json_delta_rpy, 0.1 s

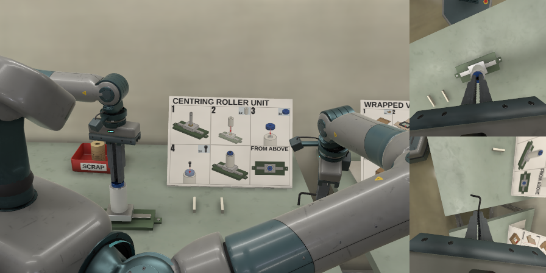R 706 -314 1000, 36 11 -93, 88 28 37, 4. L 533 212 970, 0 0 -100, -30 95 0, 8. Base. Camera -300 -517 1625, 79 43 -43, 49 -87 3

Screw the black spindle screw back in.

{"right": {"grip": 0.00}, "left": {"rotation": {"roll": 0.0, "pitch": 0.0, "yaw": -12.1}, "grip": 0.00}}
